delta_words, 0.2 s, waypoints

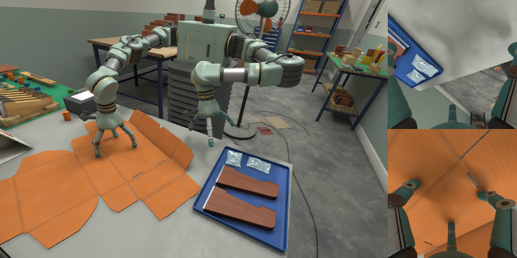R -274 461 565, 0 100 1, 47 -1 88, 122, tips 0 -74 146, 40 42 145, -66 35 146. L 105 419 612, 24 96 -16, -79 29 55, 142, tips 0 104 131, 91 -52 132, -91 -52 132. Base. Camera 476, 4 55 84, 100 -8 0

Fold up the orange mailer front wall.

R left 8 down 15 away 2 tipnear 1 ccw 1 close 1t500505501i520491502m507498502 L left 1 down 1 near 2 tipaway 0t500499500i501499500m500500500 B500500500
